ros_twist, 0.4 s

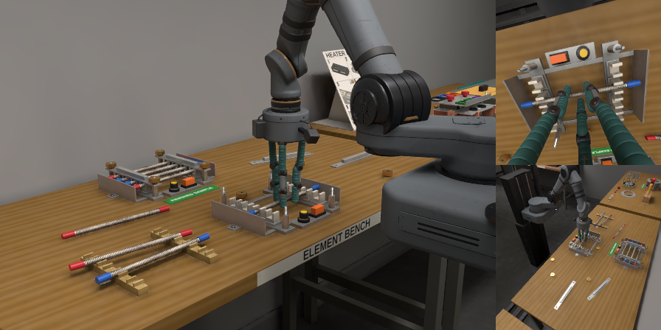R 498 -14 36, 0 1 -100, -50 86 0, 32. Base. Camera -299 936 487, 66 -69 -29, -72 -69 -1

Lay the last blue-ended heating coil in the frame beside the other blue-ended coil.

twist: {linear: {x: -0.001, y: 0.018, z: 0.086}, angular: {x: 0.00, y: 0.00, z: 0.00}}
gripper: {position: 0.032}
cmd_vel: {linear: {x: 0.000, y: 0.000}, angular: {z: 0.000}}
